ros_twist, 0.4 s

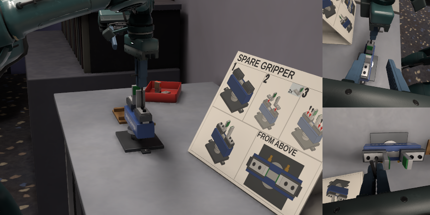R 450 33 188, 0 0 -100, -20 98 0, 5. L 435 174 265, 0 -82 -58, -100 1 -1, 42. Base. Camera 144 -1207 541, 27 91 -31, 96 -28 0

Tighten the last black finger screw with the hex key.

right_twist: {linear: {x: 0.002, y: 0.003, z: 0.000}, angular: {x: 0.01, y: -0.01, z: -2.22}}
right_gripper: {position: 0.000}
left_twist: {linear: {x: 0.000, y: 0.000, z: 0.000}, angular: {x: 0.00, y: 0.00, z: 0.00}}
left_gripper: {position: 0.042}
cmd_vel: {linear: {x: 0.000, y: 0.000}, angular: {z: 0.000}}
